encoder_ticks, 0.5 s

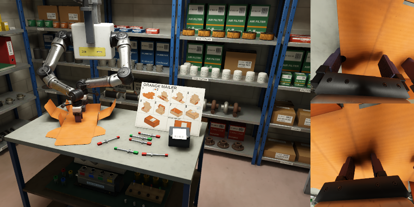R joints 56 10 -85 70 58 -78 -37, 527 -8 15, 0 0 -100, -99 -14 0, 44. L joints 57 14 -101 103 52 -81 13, 355 -21 28, 4 1 -100, 99 14 4, 94. Torso joints 482. Base. Camera 1986 533 759, -92 -1 -39, -2 100 2
2683,2164,1086,2839,2713,1164,1629,44,2696,2211,898,3217,2635,1127,2198,94,482,0,0,2048

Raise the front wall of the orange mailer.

2673,2162,1080,2832,2709,1174,1625,45,2733,2223,928,3231,2676,1104,2177,94,481,0,0,2048
